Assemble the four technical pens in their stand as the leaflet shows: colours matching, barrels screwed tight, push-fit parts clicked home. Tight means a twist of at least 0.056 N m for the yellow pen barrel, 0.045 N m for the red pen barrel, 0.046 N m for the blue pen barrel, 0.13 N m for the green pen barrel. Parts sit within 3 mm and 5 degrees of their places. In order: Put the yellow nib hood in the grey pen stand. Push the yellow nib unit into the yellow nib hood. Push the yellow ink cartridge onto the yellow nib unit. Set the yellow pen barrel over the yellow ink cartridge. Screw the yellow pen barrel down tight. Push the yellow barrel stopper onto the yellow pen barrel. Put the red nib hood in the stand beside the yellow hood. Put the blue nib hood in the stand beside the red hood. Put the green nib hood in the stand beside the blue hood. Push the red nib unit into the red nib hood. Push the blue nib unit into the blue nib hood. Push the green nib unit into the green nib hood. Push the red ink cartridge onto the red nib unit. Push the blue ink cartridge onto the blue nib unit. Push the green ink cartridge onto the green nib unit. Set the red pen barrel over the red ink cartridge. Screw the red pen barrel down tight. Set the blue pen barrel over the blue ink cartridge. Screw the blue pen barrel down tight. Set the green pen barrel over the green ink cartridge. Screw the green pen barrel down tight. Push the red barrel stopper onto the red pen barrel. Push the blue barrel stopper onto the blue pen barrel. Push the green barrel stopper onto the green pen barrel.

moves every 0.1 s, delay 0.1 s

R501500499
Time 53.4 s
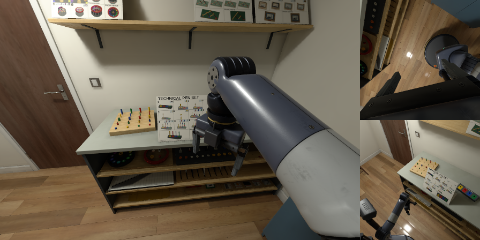C529 R525569310500600500576500435110e548533232 E541529

R501498499
R501495499e500496500
R500491499e500491500
R500487499e500486500
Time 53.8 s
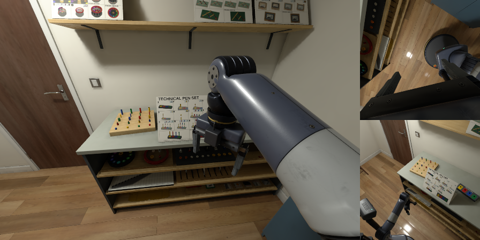C529 R525568310500600499576500435110e548533232 E541529

R501484499e500483500
R501480500e500481500
R501476500e500480501
R501474499e500480501
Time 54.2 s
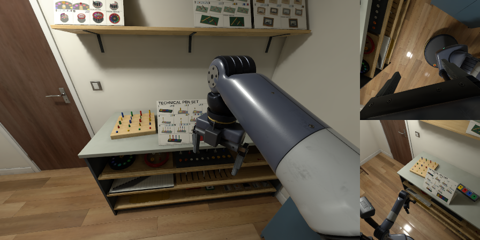C529 R525568310500600499576500435110e548534232 E541529

R501476499e500480501
R501479499e500480500
R501480499e500480500
R500481499e500480500
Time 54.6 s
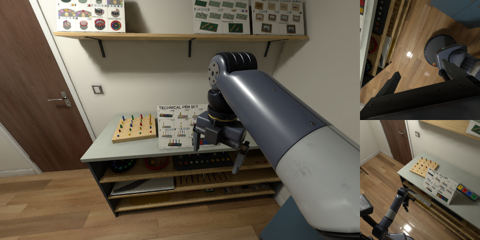C529 R525567310500600499576500435110e548534233 E541529

R500480500e500480500
R501479499e500480500
R501479499e500480500
R501481499e500480499
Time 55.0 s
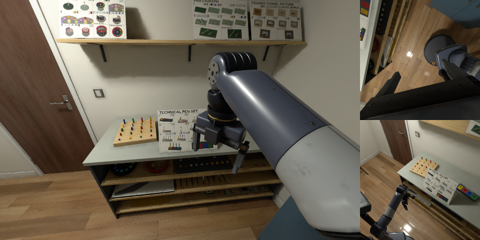C529 R525567310500600499576500435110e548534233 E541529

R501480499e500480500
R501479499e500480500
R501480500e500480500
R501480500e500480500
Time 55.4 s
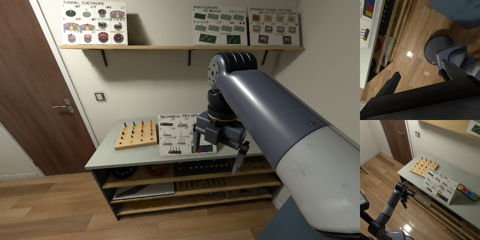C529 R525567310500600499576500435110e548534233 E541529

R501480499e500480500
R501479499e500480500
R501480499e500480500
R501480499e500480500
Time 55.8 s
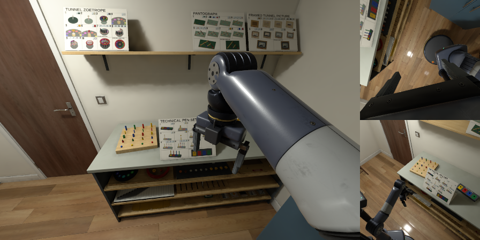C529 R525567310500600499576500435110e548534233 E541529

R500479499e500480500
R500479499e500480500
R501480499e500480500
R501481499e500480499
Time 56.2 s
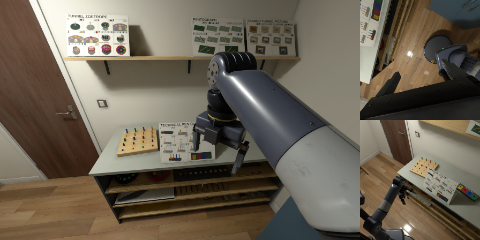C529 R525567310500600499576500435110e548534233 E541529

R501480499e500480499
R501479499e500480500
R501479499e500480500
R501480499e500480500
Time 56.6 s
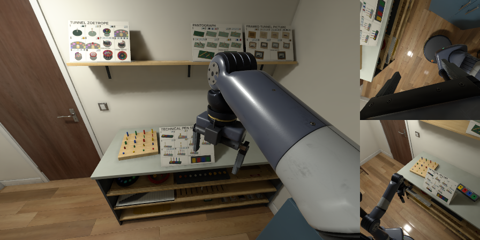C529 R525567310500600499576500435110e548534233 E541529

R501482499e500480499
R501484499e500479498
R501488499e500483498
R501493499e500491499
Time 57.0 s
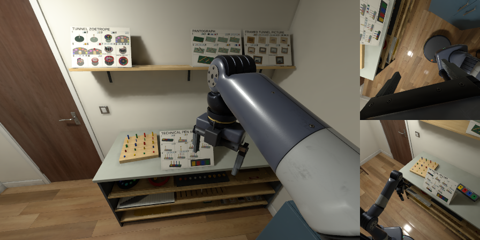C529 R525568310500600500576500435110e548534232 E541529

hold
hold
hold
hold
B502501502
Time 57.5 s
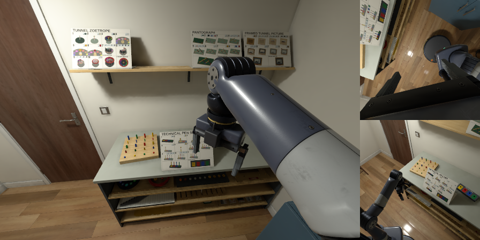C529 R525569310500600499576500435110e548533232 E541529

B507504509
R501499500 B514509518
B522514527
B529519535
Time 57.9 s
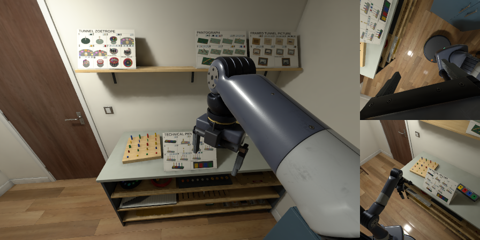C529 R525568310500600500576500435110e548533231 E541529

B536524544
B541527551
B546531558
B549534562
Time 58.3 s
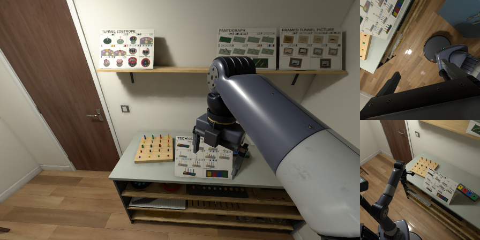C529 R525568310500600500576500435110e548533232 E541529

B553536567
B555537569
B556539570
B555539570
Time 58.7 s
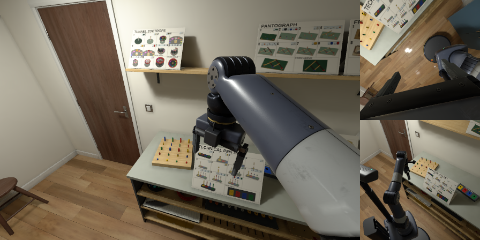C529 R525569310500600499576500435110e548533228 E541529

B555539571
B553536567
B552535565
B548532560
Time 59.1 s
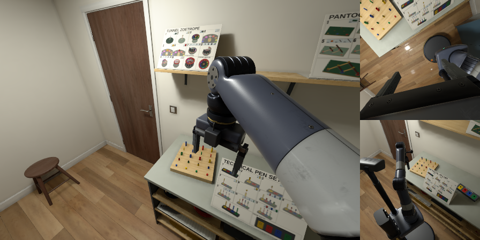C529 R525569310500600499576500435110e548533228 E541529

B543529554
B537525546
B531521539
B524516531
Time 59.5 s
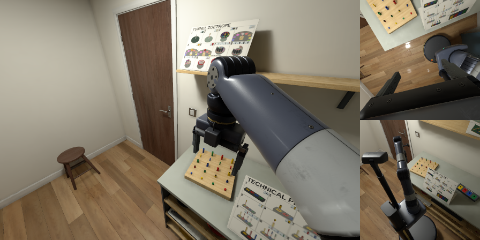C529 R525569310500600499576500435110e548533229 E541529

B518511523
B511506512
hold
hold
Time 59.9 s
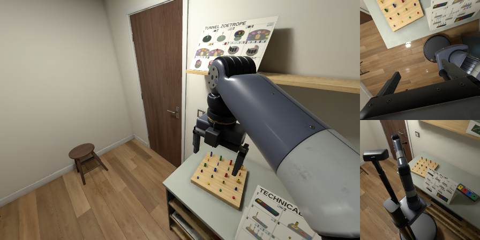C529 R525569310500600499576500435110e548533231 E541529

hold
hold
hold
hold
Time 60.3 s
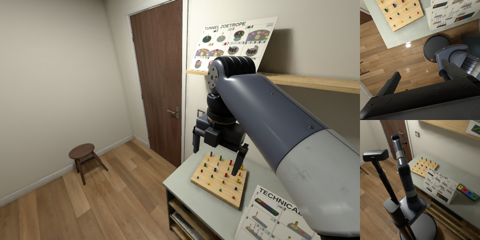C529 R525568310500600499576500435110e548533232 E541529

hold
E487505
E460516
E427529
E396541
E376549
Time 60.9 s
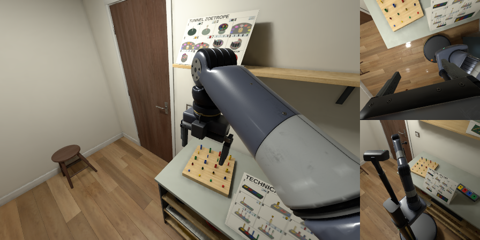C532 R513567313500600499585500447110e547531239 E533532

E371552
E381548
E406538
E441523
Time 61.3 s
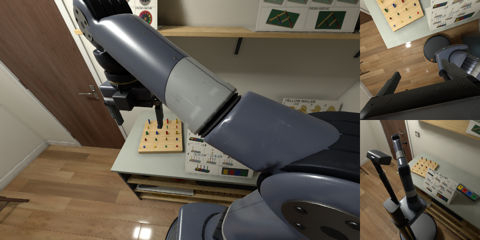C543 R472563310500600499600500491110e536527260 E506543

hold
hold
hold
hold
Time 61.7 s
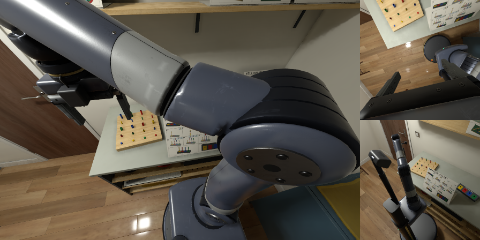C549 R451560301500600499598500518110e526525269 E491549

hold
hold
R501508509500500500496
R500518518500499500490
R500527527
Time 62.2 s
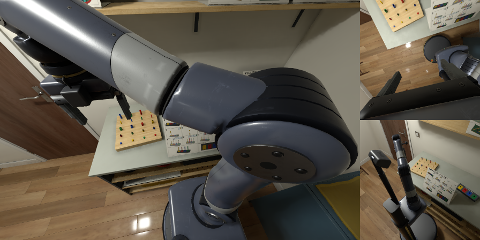C549 R451563303500600499598500518102e526525269 E491549

R500534533500499500493
R499537537
R499538538501498500494
R500538538
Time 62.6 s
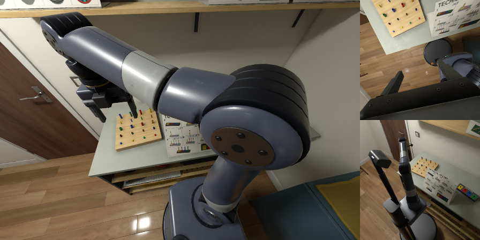C549 R450578318500600499598500520089e522525273 E491549

R500537538501499501493
R499537538500499501500
R499537537500498500493
R499538537
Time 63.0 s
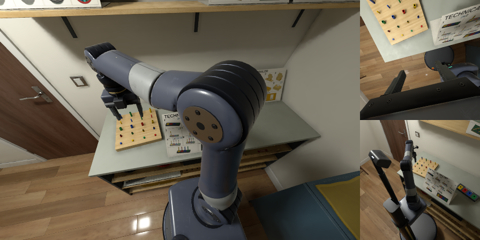C549 R449593332500600499598500521080e516528280 E491549

R500538537501499500494
R500538537501499500500
R499537537501498500493
R499536537
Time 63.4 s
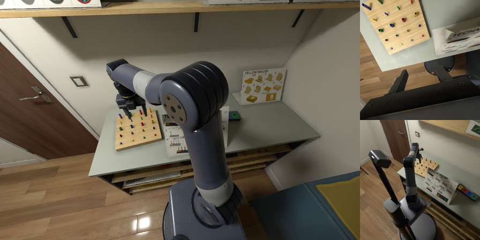C549 R448612351501600499597500524063e508533292 E491549

R499537537501499501493
R499538537501499501500
R499537537501499500494
R499536537500499500500
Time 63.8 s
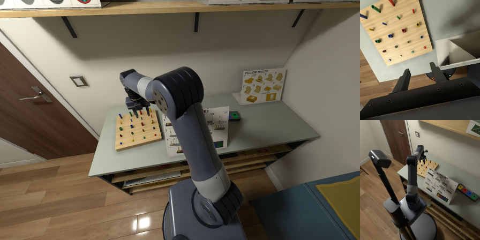C549 R447627365500600499597500525053e500541305 E491549

R499537537500498501493
R500537537
R499537536501499500494
R499537535501499500500
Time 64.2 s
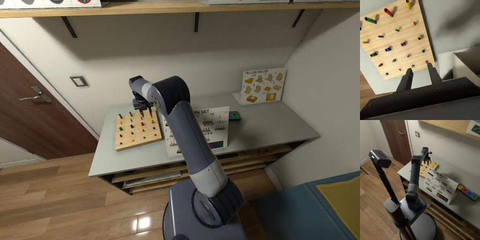C549 R446646384500600499596500527036e494554319 E491549

R499536532501499500496
R500534527501499501500
R500532521
R500525513
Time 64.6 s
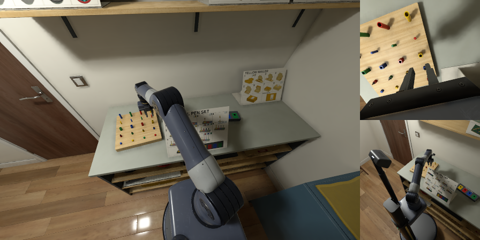C549 R445663397500600499596500529030e490571331 E491549

R500516506
R501507501
hold
hold
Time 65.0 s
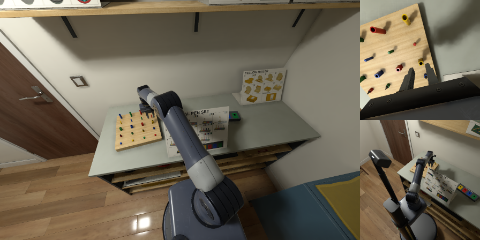C549 R445669400500600500596500529030e489578335 E491549

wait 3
R501498499
hold
R501498498
hold
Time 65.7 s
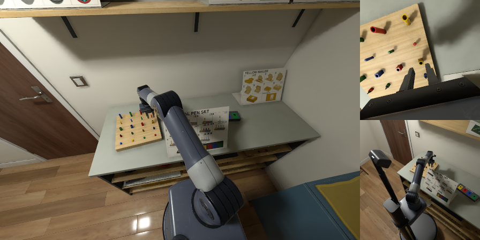C549 R445669400500600500596500529030e489578334 E491549

hold
R501499500
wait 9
R502509499500499500500
R503519498
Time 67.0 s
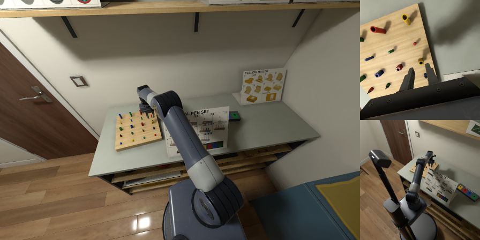C549 R445669400500600500596500529030e489578334 E491549

R503525498
R502524499500499500500
R502519499
R501513499
